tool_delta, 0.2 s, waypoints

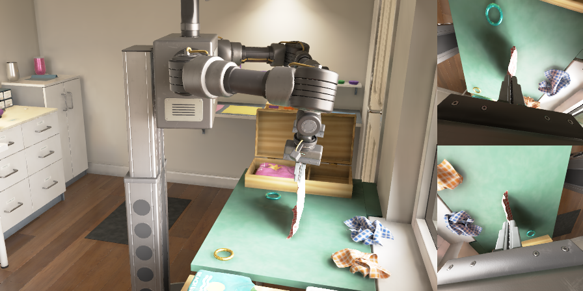R 256 520 1284, -4 97 26, -96 -10 25, 2. L 315 519 1508, -16 96 -22, 96 10 -25, 2. Base. Camera 742, 0 31 95, 100 -1 0

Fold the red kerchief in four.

R503483510501500500502 L502517509500500500502 B500500500
